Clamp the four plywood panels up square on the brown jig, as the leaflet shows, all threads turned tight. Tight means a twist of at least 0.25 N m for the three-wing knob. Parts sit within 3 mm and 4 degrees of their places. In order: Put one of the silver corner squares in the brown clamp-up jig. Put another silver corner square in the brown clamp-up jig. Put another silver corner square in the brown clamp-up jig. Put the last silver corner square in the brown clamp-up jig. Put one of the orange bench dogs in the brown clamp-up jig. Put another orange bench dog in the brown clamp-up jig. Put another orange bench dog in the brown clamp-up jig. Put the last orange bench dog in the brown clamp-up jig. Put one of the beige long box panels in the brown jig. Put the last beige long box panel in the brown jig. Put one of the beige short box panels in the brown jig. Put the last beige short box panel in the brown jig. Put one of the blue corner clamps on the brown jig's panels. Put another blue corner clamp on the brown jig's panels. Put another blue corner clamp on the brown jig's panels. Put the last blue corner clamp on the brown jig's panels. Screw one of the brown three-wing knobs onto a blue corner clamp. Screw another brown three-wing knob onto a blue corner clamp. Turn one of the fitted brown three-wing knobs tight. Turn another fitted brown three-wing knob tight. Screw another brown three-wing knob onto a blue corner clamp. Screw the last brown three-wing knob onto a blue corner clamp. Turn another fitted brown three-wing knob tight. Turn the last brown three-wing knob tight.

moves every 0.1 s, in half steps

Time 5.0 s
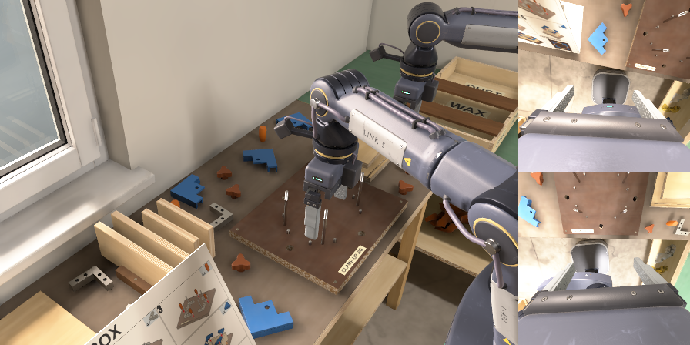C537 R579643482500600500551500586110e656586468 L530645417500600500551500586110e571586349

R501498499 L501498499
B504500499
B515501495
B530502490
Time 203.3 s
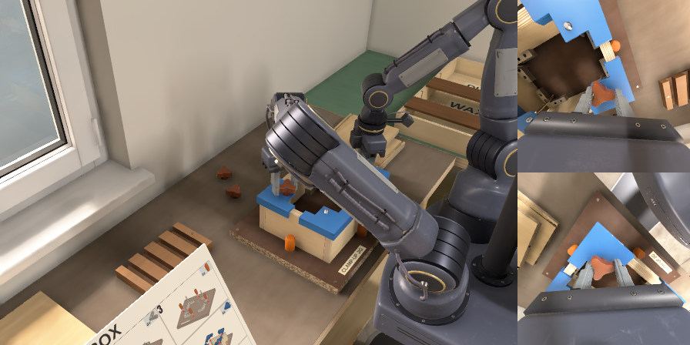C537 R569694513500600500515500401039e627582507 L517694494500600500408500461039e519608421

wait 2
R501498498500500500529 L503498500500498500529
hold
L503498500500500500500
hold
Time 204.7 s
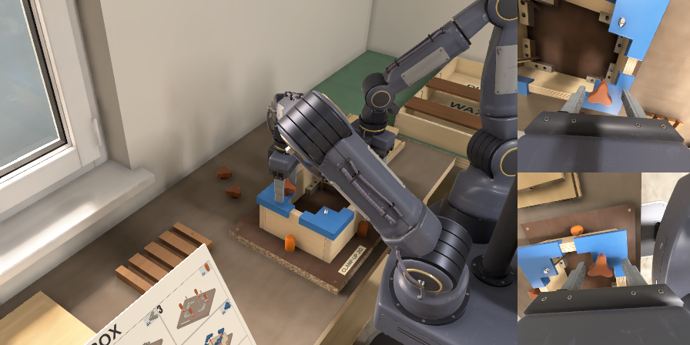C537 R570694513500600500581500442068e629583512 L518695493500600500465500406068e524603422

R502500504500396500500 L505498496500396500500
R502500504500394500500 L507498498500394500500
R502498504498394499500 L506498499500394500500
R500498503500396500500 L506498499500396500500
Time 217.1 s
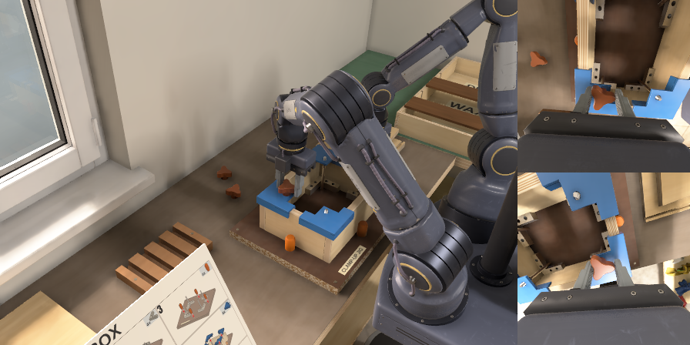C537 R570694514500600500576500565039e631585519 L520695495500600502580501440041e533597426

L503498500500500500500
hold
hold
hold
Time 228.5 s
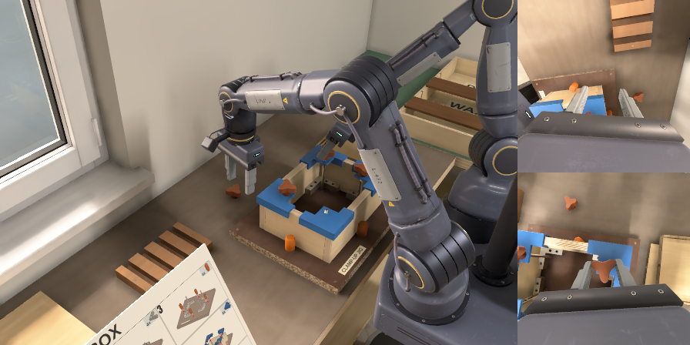C537 R545692532461590520545500589044e625585517 L491681482499600501436499576058e541592429

R504498501500560500500
R504498501500560500500
R504498501500560500500
R504498501500560500500
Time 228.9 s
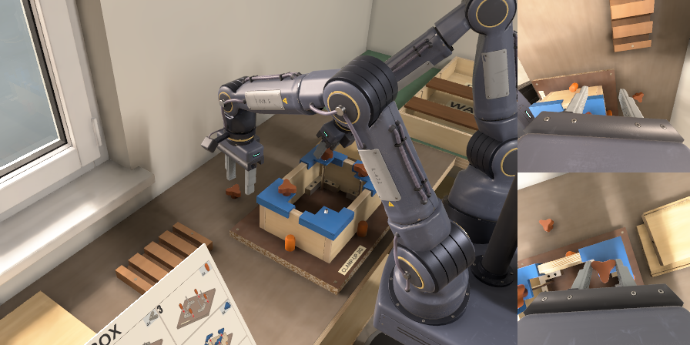C537 R545692532474590535580500561044e617585507 L491681482499600501436499576058e541592429

R504498501500562500500
R506498499500560500500
R506498499500560500500
R506498499500560500500
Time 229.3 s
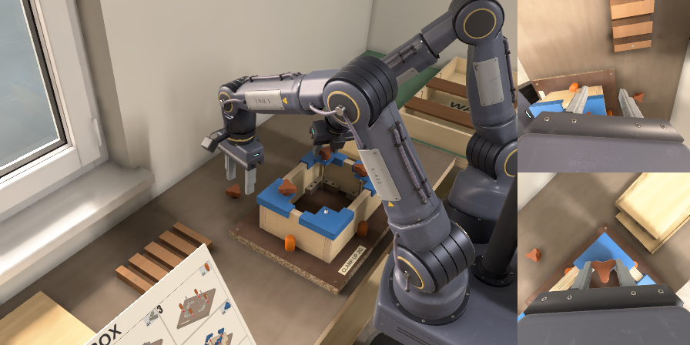C537 R546692532490590542597500524044e609587500 L490681482499600501436499576058e541592429

R506498499502562501500
R504498498502554501500
R504498498500532500500
R502498497500512500500
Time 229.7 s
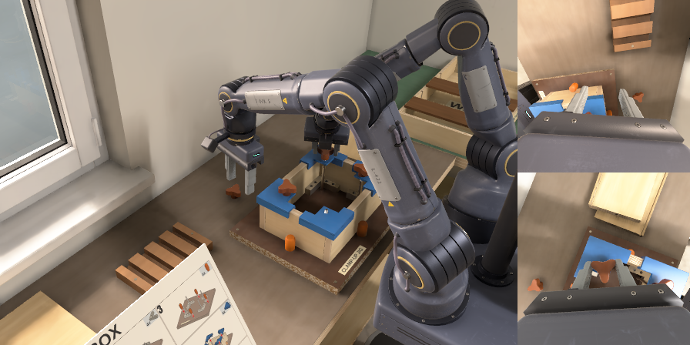C537 R547692533509590543598499481044e602590496 L490681482499600501436499576058e541592429

hold
hold
R501498498500500500500
hold
hold
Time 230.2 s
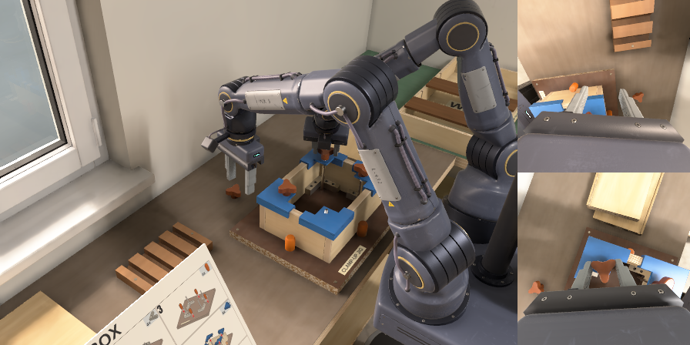C537 R547692533510590543597500477044e601590496 L491681482499600501436499576058e541592429

hold
R503498500500500500500
hold
hold
hold
R501498498500500500516
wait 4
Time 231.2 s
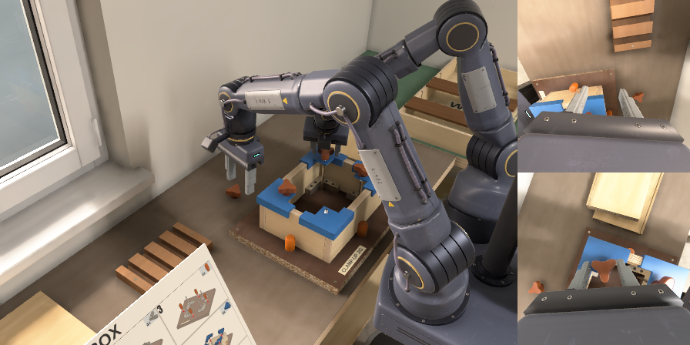C537 R547692532510590542597499477057e601590496 L491681482499600501436499576058e541592429

hold
hold
R503486500500498500500 L500504510
R503466500500496500500 L500516524
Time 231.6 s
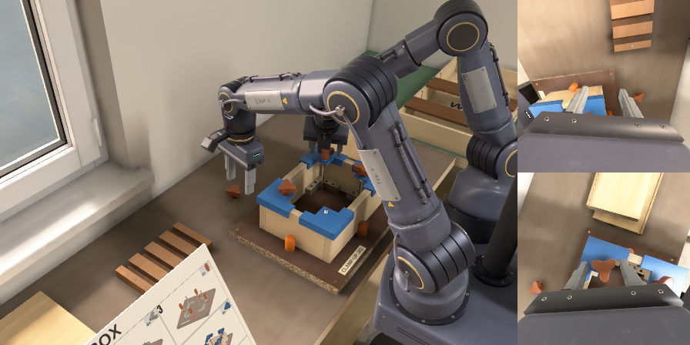C537 R547691532510590543598499478060e602590496 L490681483499600501436499576058e541592430

R510450510496496502500 L499528546
R524442525490500503500 L496540564500498500500
R539454541485502504500 L493546574
R553476556479500505500 L492548576500498500500
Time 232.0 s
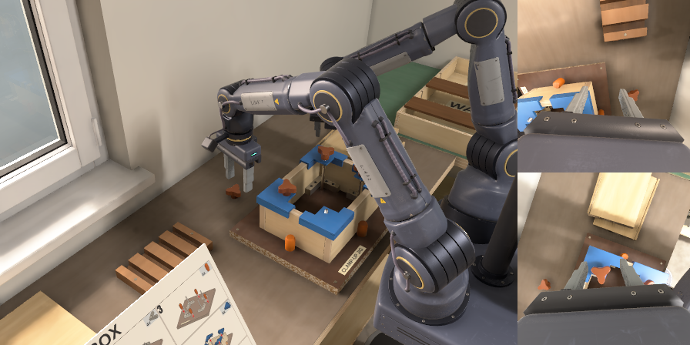C537 R551680537508593536598500479060e613586502 L489690496499600501435499576058e536599442

R562494565476500505500 L495548575500498500500
R564500569475500507500 L493550577500498500500
R565504567474500506500 L493550577
R562504565474500506500 L492550576502498501500
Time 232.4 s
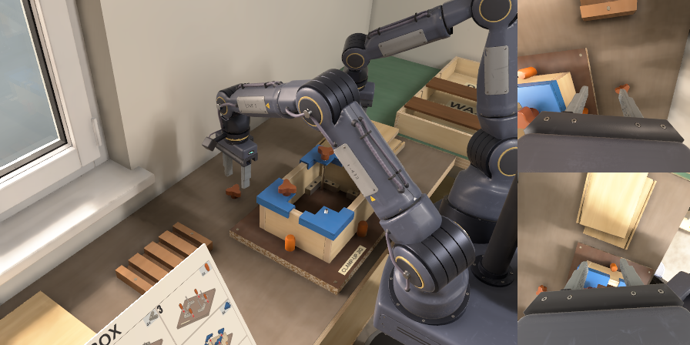C537 R564680552504598518598500479060e626584514 L487701513500600500434500575058e532611457

R555502560476500505500 L492546569
R550502554481500506500 L495538558500498500500
R539500538485500504500 L495528544
R527500524490500503500 L497518528
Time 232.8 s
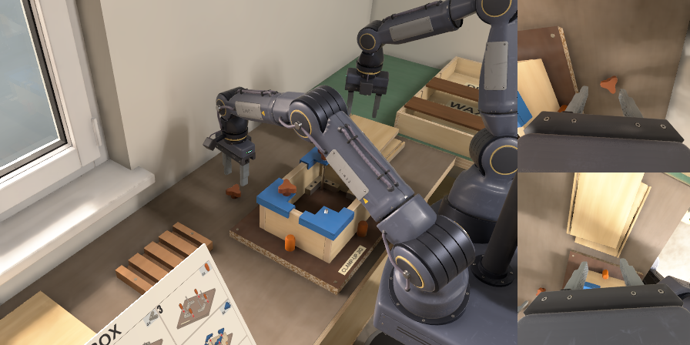C537 R575680564500600502598501479060e632585521 L486710527500600499433500574058e530625468

R515500513 L499510514
R506498505498500499500
hold
hold
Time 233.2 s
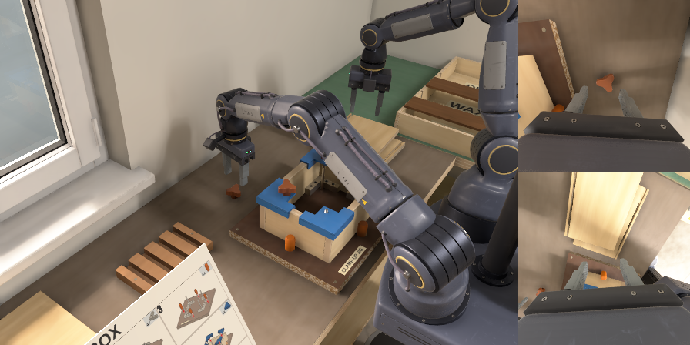C537 R577680566499600500598501479060e632586522 L485711529500600500433500574058e530627469

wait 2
L500498497
R501500496
L500498497
R500498497 L500498497
hold
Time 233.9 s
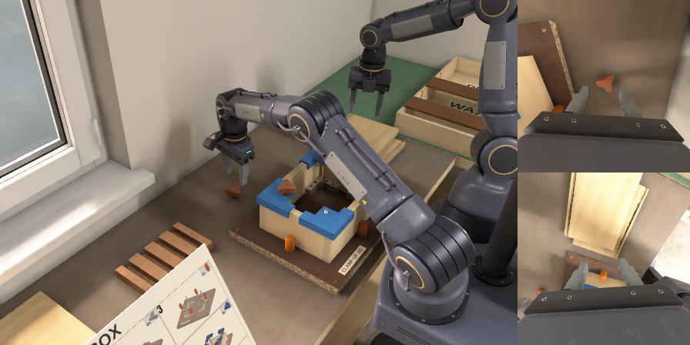C537 R577681566499600500598501479060e632586522 L485711529500600500433500574058e530627469

hold
L501512498
L500526500
L500538500
